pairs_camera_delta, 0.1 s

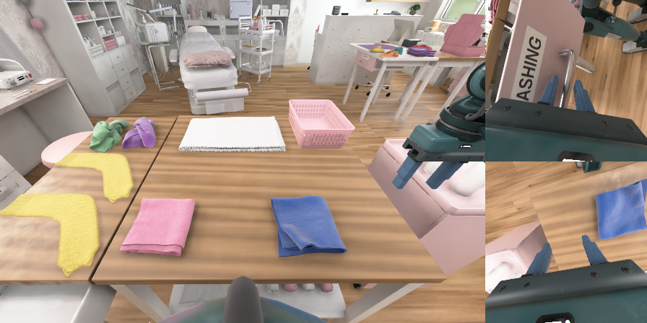R 359 42 398, 0 77 64, -100 0 1, 60. L -525 550 274, 49 -5 87, 1 100 5, 31. Base. Head 0 40. Camera 1278, 0 -77 -64

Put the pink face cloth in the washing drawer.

R: position x=+0 y=+0 z=+0 | L: position x=+0 y=+0 z=+0 grip=+4 | base forward=+0 left=+0 turn_left=+0.0
